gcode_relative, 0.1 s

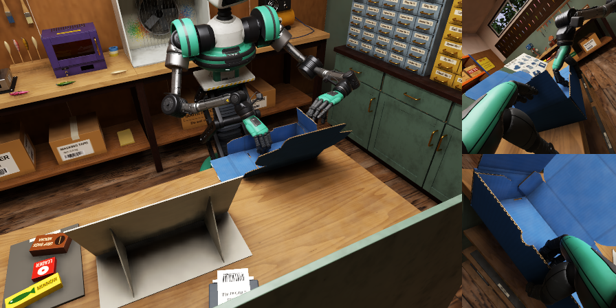R 529 -58 816, 1 1 -100, 94 33 1, 38, tips 16 20 125, 20 75 124, 4 70 124, -13 70 122, -28 73 109. L 563 176 898, 14 -48 -86, -23 83 -50, 96, tips 15 12 123, 21 -108 123, 4 -107 125, -12 -106 121, -28 -104 102. Base. Camera 1532 -554 1584, -77 28 -58, 38 92 -6

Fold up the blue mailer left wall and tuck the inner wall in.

T1 G91 G1 X0.0 Y0.0 Z0.0 A0.0 B0.0 C0.0 S22.4
T2 G91 G1 X4.5 Y-5.8 Z-0.1 A1.0 B0.0 C-3.1 S96.0
T2 M100 (index) -1.3 0.3 0.2
